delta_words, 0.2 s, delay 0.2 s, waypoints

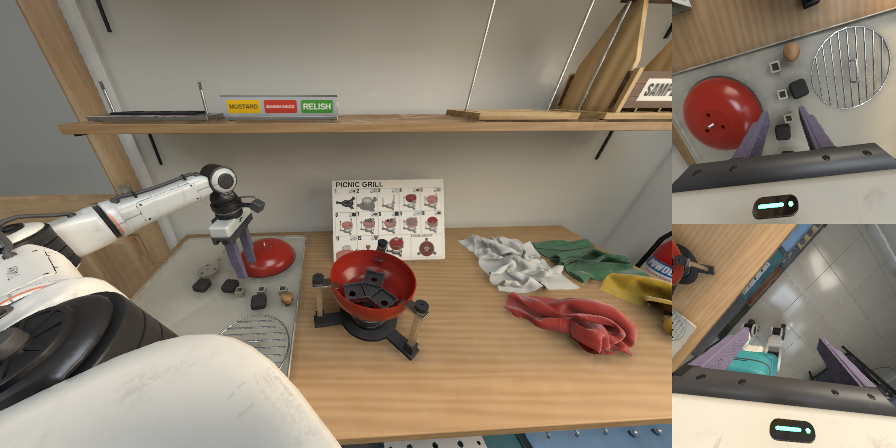R 308 132 -43, 0 100 0, 64 0 -77, 128. L -256 424 495, 5 100 0, -6 0 -100, 55. Base. Head 50 30. Camera 1390, 0 50 87, 100 0 0

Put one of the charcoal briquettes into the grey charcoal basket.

R near 1 L left 46 down 22 away 7 ccw 1 tipright 1 B501500500
